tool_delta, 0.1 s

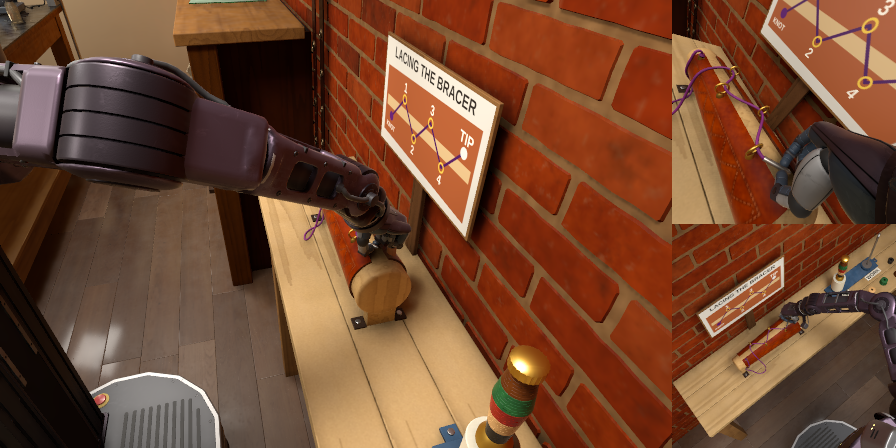R 65 451 531, -8 100 6, 74 1 67, 0, tips 14 28 90, 16 45 91, 6 37 53, -9 35 47, -18 35 42. Base. Camera 568, 0 60 80, 100 -1 0

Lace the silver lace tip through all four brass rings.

R501499500500499500509t501492502i499510500m500499504r500499503l500499503 B500500500
